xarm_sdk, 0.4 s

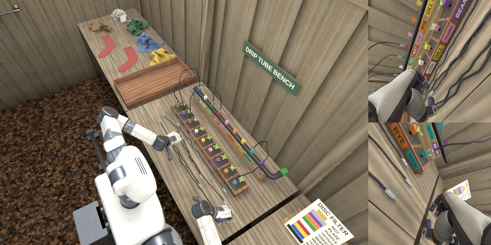R 426 -162 890, 7 -46 -88, 100 4 6, 11, tips 17 28 107, 17 66 108, 6 43 74, -10 41 66, -22 39 60. L 415 409 895, 8 47 -88, -100 6 -6, 11, tips 17 -29 107, 17 -66 108, 6 -43 74, -10 -40 66, -21 -39 59. Base. Camera 79 -358 2204, 28 53 -80, 88 -48 -1
right.set_servo_cartesian([425.5, -161.6, 890.1, 176.3, 27.6, 90.8])
right.set_gripper_position(99)
right.move_thumb(17.4, 28.3, 106.7)
right.move_index(17.3, 65.8, 108.0)
right.move_middle(6.4, 43.3, 74.2)
right.move_ring(-10.2, 40.7, 66.1)
right.move_little(-21.5, 38.7, 59.8)
left.set_servo_cartesian([414.9, 408.6, 895.3, -176.3, 28.3, -91.6])
left.set_gripper_position(97)
left.move_thumb(17.1, -28.6, 106.6)
left.move_index(17.4, -65.8, 107.7)
left.move_middle(6.1, -43.1, 74.5)
left.move_ring(-10.0, -40.5, 66.3)
left.move_little(-21.5, -39.4, 59.3)
base.move(0.0, 0.0, 0.0)

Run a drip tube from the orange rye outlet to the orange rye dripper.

right.set_servo_cartesian([425.5, -157.2, 890.9, 176.3, 28.0, 90.8])
right.set_gripper_position(103)
right.move_thumb(16.9, 27.5, 106.7)
right.move_index(17.4, 65.3, 108.1)
right.move_middle(6.1, 43.3, 73.9)
right.move_ring(-10.3, 40.7, 66.3)
right.move_little(-21.2, 38.7, 59.8)
left.set_servo_cartesian([414.9, 413.0, 892.9, -176.3, 27.9, -91.5])
left.set_gripper_position(100)
left.move_index(17.8, -66.2, 108.2)
left.move_middle(6.1, -43.3, 74.7)
left.move_ring(-10.0, -40.6, 65.7)
left.move_little(-21.3, -39.4, 59.4)
base.move(-1.7, 80.1, 0.0)
